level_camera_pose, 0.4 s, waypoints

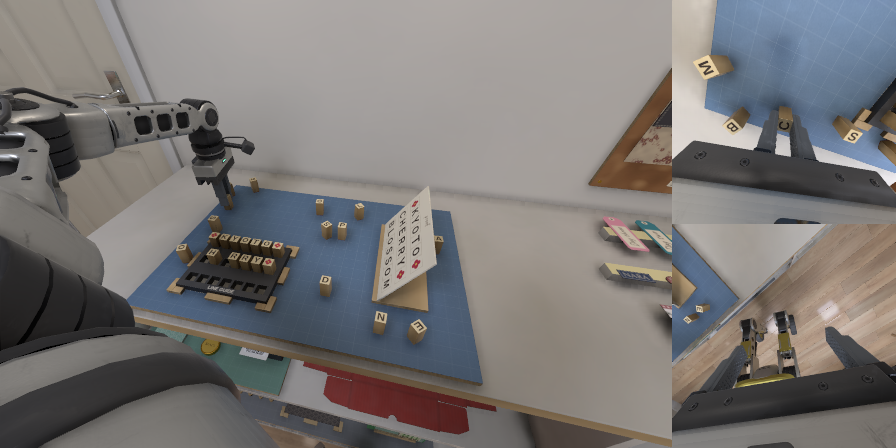R 286 168 11, 0 100 0, 80 0 -60, 110. L -286 387 561, 0 100 0, -5 0 -100, 17. Base. Head 37 40. Camera 432, 0 65 76, 100 0 0
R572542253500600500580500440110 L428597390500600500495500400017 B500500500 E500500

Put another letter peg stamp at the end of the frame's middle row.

L429588390500600500495500400000
